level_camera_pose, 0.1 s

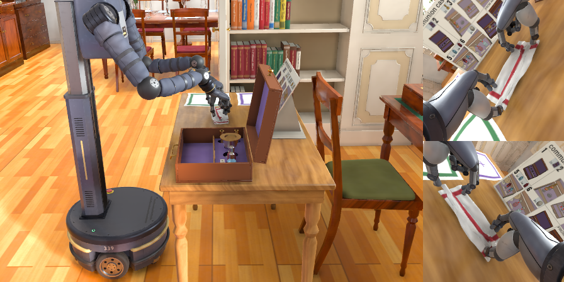R 28 699 2011, -1 100 0, 88 1 48, 45, tips 15 17 125, 23 77 125, 6 77 125, -10 40 66, -21 39 60. L 5 698 2179, 0 100 1, -90 0 44, 45, tips 15 -17 124, 24 -77 126, 6 -77 125, -10 -40 66, -22 -39 60. Base. Camera 742, -1 39 92, 100 2 0
R507675753499600500588501548045t500500500i500500500m500500500r500500500l500500500 L501674795500600501410500544045t500500500i500500500m500500500r500500500l500500500 B500500500

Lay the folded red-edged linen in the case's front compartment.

R507674752499600500580500560045r500499500 L502674794500600500417500555045l500499499
